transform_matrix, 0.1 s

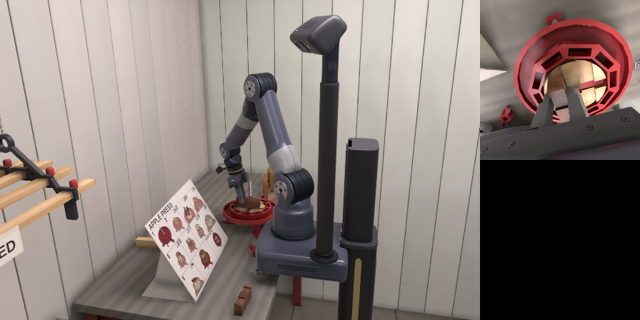R 307 -223 129, -21 0 -98, -1 -100 1, 24. Base. Camera -123 1315 817, 26 -92 -31, -96 -26 -3
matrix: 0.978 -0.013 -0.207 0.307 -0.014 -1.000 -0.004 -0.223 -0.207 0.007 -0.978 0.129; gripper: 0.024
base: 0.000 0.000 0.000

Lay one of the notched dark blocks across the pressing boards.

matrix: 0.978 -0.013 -0.208 0.305 -0.014 -1.000 -0.004 -0.224 -0.208 0.007 -0.978 0.125; gripper: 0.012
